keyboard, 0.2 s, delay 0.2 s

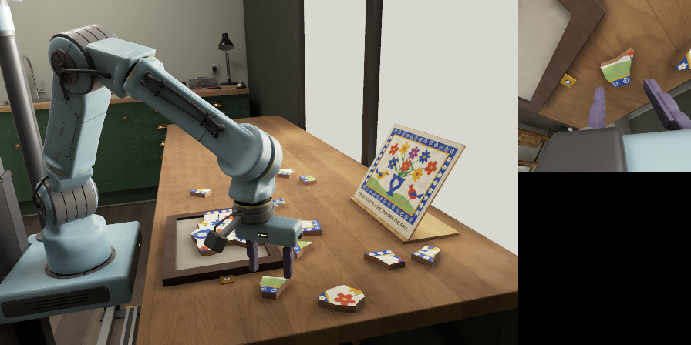R -22 346 570, 0 100 0, 91 0 -42, 51. Base. Camera 397, -2 30 95, 100 5 0

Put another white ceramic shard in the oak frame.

> f8 x7
